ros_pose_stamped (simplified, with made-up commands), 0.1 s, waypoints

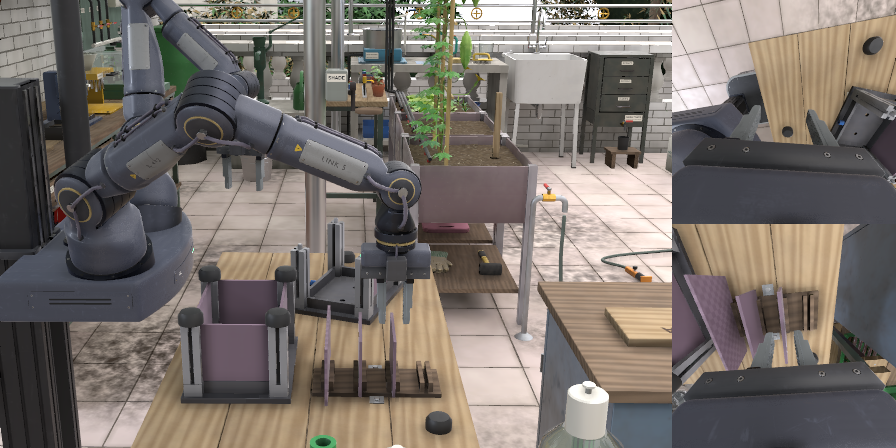R 582 -341 129, 0 0 -100, 100 -3 0, 28. L 272 240 207, 0 0 -100, 97 -26 0, 66. Base. Camera 486 -1600 673, 0 96 -29, 100 0 0
right_pose: {position: {x: 0.5822, y: -0.3408, z: 0.1292}, orientation: {x: -0.717, y: -0.698, z: -0.002, w: 0.001}}
right_gripper: {position: 0.0284}
left_pose: {position: {x: 0.2716, y: 0.2399, z: 0.2067}, orientation: {x: -0.794, y: -0.608, z: -0.001, w: 0.002}}
left_gripper: {position: 0.0657}
base: {forward: 0.0000, left: 0.0000, turn_left: 0.000}

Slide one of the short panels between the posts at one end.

right_pose: {position: {x: 0.5821, y: -0.3358, z: 0.0942}, orientation: {x: -0.717, y: -0.697, z: 0.000, w: 0.002}}
right_gripper: {position: 0.0204}
left_pose: {position: {x: 0.2716, y: 0.2400, z: 0.2068}, orientation: {x: -0.794, y: -0.608, z: -0.001, w: 0.002}}
base: {forward: 0.0001, left: -0.0001, turn_left: 0.000}
